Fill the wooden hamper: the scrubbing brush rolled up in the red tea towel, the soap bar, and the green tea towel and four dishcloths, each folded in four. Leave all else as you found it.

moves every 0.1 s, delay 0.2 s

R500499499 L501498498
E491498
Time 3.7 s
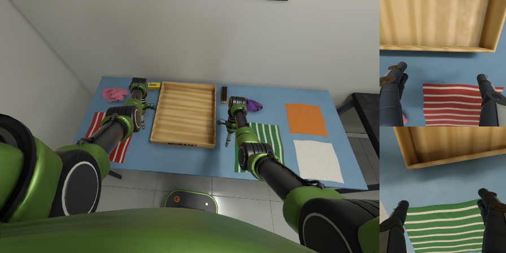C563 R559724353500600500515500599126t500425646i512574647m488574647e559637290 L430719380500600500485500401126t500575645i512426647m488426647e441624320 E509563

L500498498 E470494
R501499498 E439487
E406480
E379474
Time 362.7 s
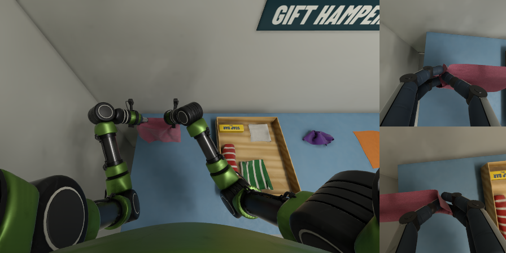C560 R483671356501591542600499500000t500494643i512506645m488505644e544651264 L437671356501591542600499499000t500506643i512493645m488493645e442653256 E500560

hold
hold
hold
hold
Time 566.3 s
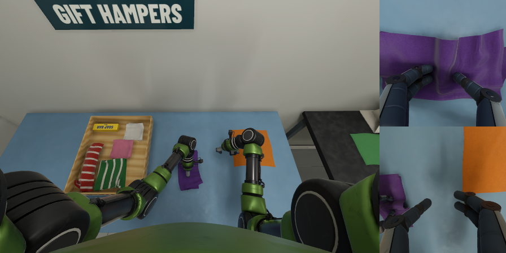C560 R551711329500600509600499500042t500470646i512529646m488529646e554654239 L497741315500600502503502400039t500528645i512472646m488473646e456652263 E500560

Lt500473489i500522493m500521493
Lt500481493i500516495m500516495
Lt500495500i500506500m500506500
Lt500504504i500499502m500500502
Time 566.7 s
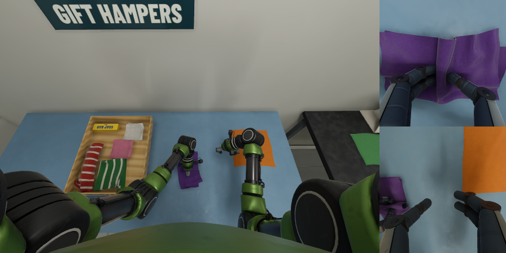C560 R551711329500600509600499500042t500470646i512529646m488529646e554654239 L497742315500600502503502400009t500512640i512485643m488485643e456652263 E500560

Lt500505504i500498502m500498502
Lt500509504i500493502m500494502
Lt500513504i500489503m500489503
Lt500513503i500488503m500488503
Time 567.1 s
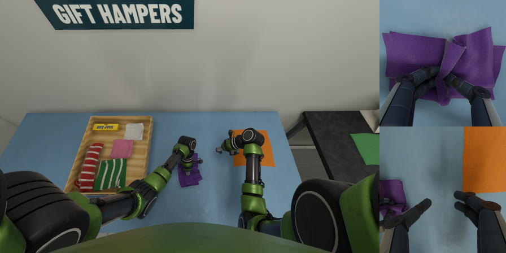C560 R551711329500600509600499500042t500470646i512529646m488529646e554654239 L497742315500600502503502400002t500509641i512490643m488490643e456652263 E500560

Lt500512503i500489503m500489503
Lt500510502i500491502m500491502
Lt500508502m500493501
Li500495501m500494501
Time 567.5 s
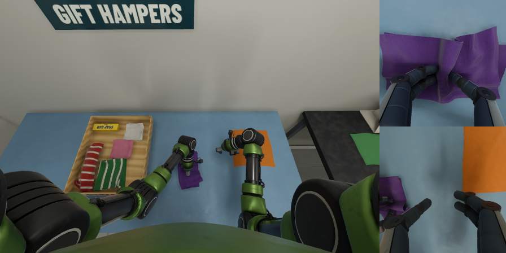C560 R551711329500600509600499500042t500470646i512529646m488529646e554654239 L497741315500600502503502400024t500521644i512480646m488480646e456652263 E500560

Lt500505502
Lt500499500i500502500m500502500
Lt500492498i500508498m500508498
Lt500487496i500512497m500512497
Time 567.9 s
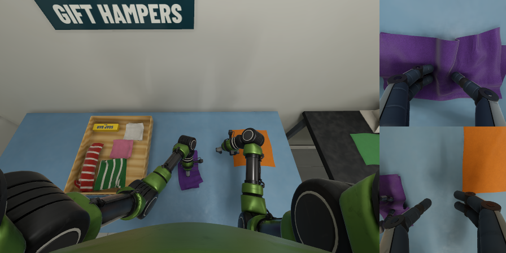C560 R551711329500600509600499500042t500470646i512529646m488529646e554654239 L497741315500600502503502400034t500525645i512475647m488474647e456652263 E500560

Lt500488496m500510497
Lt500494498i500505499m500505499
Lt500500501i500501501m500501501
Lt500503502i500499501
